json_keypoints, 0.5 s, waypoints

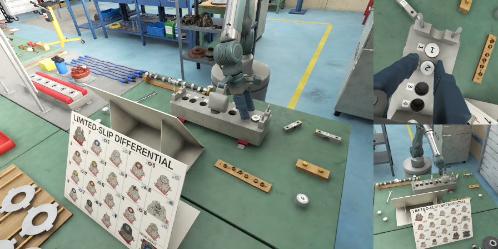R 486 220 103, 0 35 -94, 100 0 0, 38. Base. Camera 1149 429 633, -61 -46 -64, -55 83 -7
{"arm": {"points": [485.3, 177.9, 215.7, 456.5, 220.3, 103.3, 514.9, 220.4, 103.6]}, "base": [0.0, 0.0, 0.000]}

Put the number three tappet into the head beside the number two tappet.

{"arm": {"points": [507.6, 150.6, 280.5, 479.3, 193.0, 168.0, 537.6, 191.0, 167.7]}, "base": [0.0, -0.1, 0.000]}
